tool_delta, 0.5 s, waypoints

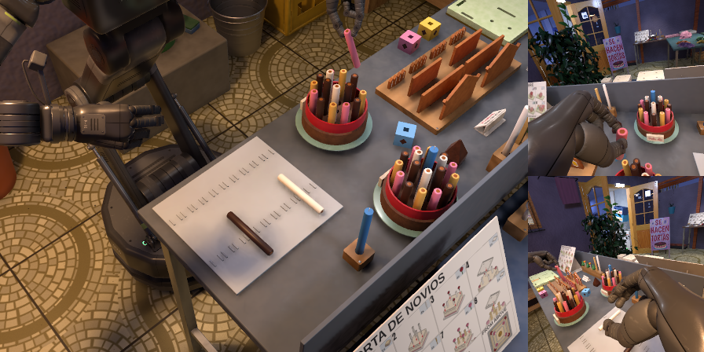R -215 775 748, 47 61 64, 88 -28 -37, 24, tips 15 27 124, 23 66 126, 7 66 125, -10 40 66, -21 39 60. L 183 826 1046, 11 83 -54, -91 31 29, 3, tips 16 -34 123, 16 -59 125, 6 -45 63, -10 -43 56, -22 -41 51. Base. Camera 1932, 0 79 62, 100 0 0

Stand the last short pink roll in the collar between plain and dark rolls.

R500500500500500500501t500500500i500500500m500499500l500500500 L460462504495513448497t501491497i501508497m500501500r500500500l501501500 B500500500
